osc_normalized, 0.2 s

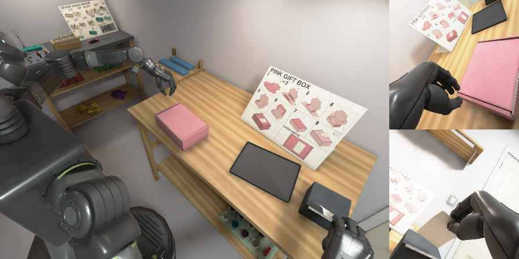R 370 -675 997, 88 -3 -47, 47 -2 88, 0, tips 16 42 124, 21 53 125, 4 52 126, -12 48 120, -28 49 110. L 574 98 977, 1 -13 -99, -49 86 -12, 11, tips 15 -33 125, 21 -60 125, 4 -59 125, -12 -57 122, -27 -62 109. Base. Camera 12 -473 1530, 56 41 -72, 58 -81 0

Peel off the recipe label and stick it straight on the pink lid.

[0.001, -0.003, 0.008, 0.000, 0.000, 0.000, 1.00, 0.000, 0.000, 0.000, 0.000, 0.000, 0.000, 0.000, 0.000, 0.000, 0.000, 0.000, 0.000, 0.000, 0.000, 0.000, 0.000, 0.000, 0.000, 0.000, 0.000, 0.000, 0.95, 0.002, -0.019, 0.000, 0.000, 0.020, 0.000, 0.000, 0.020, 0.000, 0.000, 0.026, 0.000, 0.000, 0.020, 0.000, 0.000, 0.000, 0.000]
